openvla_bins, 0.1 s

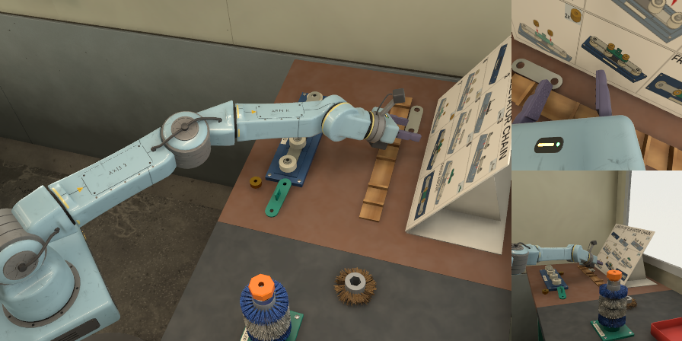R 357 -78 1338, 95 19 25, 12 50 -86, 72. Base. Camera 1056, -10 -65 -75

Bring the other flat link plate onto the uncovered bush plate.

128 128 128 128 128 128 255 128 128 128
